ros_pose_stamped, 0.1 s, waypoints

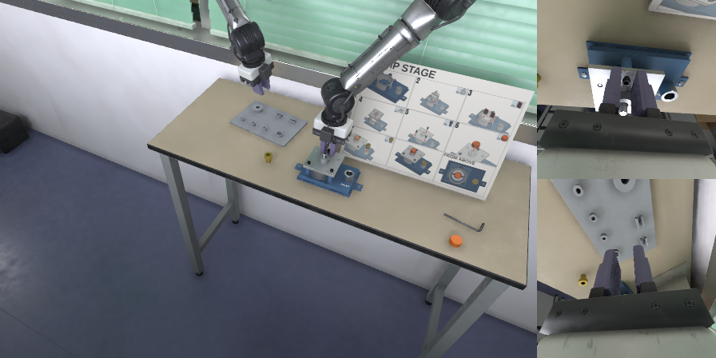R -113 -219 148, -26 3 -97, -97 0 26, 20. L -96 58 72, 0 0 -100, -18 98 0, 16. Base. Camera 624 460 798, -51 -45 -73, -66 75 0
right_pose: {position: {x: -0.1132, y: -0.2192, z: 0.1484}, orientation: {x: 0.701, y: -0.701, z: -0.102, w: 0.081}}
right_gripper: {position: 0.0202}
left_pose: {position: {x: -0.0958, y: 0.0583, z: 0.0725}, orientation: {x: -0.091, y: 0.996, z: 0.001, w: 0.001}}
left_gripper: {position: 0.0165}
base: {forward: 0.0000, left: 0.0000, turn_left: 0.000}

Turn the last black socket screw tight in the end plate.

right_pose: {position: {x: -0.1133, y: -0.2195, z: 0.1485}, orientation: {x: 0.701, y: -0.701, z: -0.102, w: 0.081}}
left_pose: {position: {x: -0.0966, y: 0.0579, z: 0.0731}, orientation: {x: -0.090, y: 0.996, z: 0.001, w: 0.001}}
left_gripper: {position: 0.0005}
base: {forward: 0.0001, left: 0.0000, turn_left: 0.001}
